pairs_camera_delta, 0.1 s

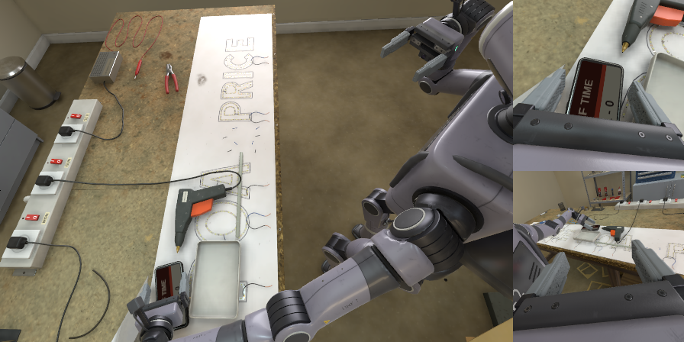R 349 -261 605, -83 55 -2, -50 -74 45, 94. L -246 310 690, -19 -35 92, 96 -27 9, 94. Camera 779, -5 -46 -89

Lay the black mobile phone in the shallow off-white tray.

R: position x=+0 y=+0 z=+0 | L: position x=+1 y=+2 z=+6
